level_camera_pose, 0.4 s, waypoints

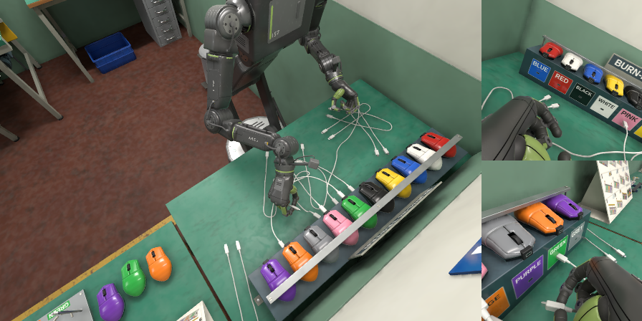R 135 787 240, 41 87 -29, -59 1 -81, 0, tips 17 34 107, 20 52 109, 6 45 63, -10 43 55, -22 42 51. L 370 760 622, -29 47 -83, -94 0 33, 10, tips 17 -29 106, 17 -65 108, 6 -43 74, -10 -40 66, -21 -39 59. Base. Camera 855, -5 87 48, 100 5 0
R534697310541587471441501419000t500500500i500500500m500500500r500500500l500500500 L593690406471547417406500533010t500500500i500500500m500500500r500500500l500500500 B500500500

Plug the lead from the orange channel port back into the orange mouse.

R537683322534586463426501433000t500511494i502487490r499500500 Lt500501500l501500499
